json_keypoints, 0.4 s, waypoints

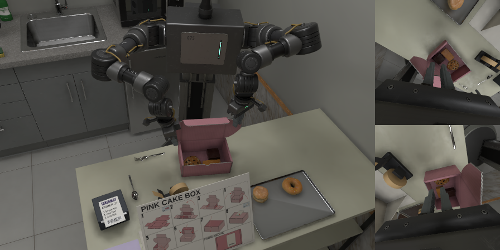R 540 -122 192, -3 28 -96, -99 -13 0, 15. L 501 135 275, 0 0 -100, 66 -75 0, 15. Base. Camera 1421 -122 1194, -70 4 -71, 1 100 5
{"right": {"points": [544.0, -155.4, 307.3, 557.1, -120.0, 192.1, 522.5, -124.6, 192.0]}, "left": {"points": [501.1, 135.2, 394.9, 512.9, 121.6, 275.0, 489.4, 148.1, 274.9]}, "base": [0.0, 0.0, 0.000]}

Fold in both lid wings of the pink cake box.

{"right": {"points": [518.9, -160.3, 346.2, 535.7, -138.0, 227.9, 496.7, -143.5, 227.9]}, "left": {"points": [471.9, 166.4, 388.7, 490.5, 157.8, 268.7, 453.9, 175.0, 268.7]}}
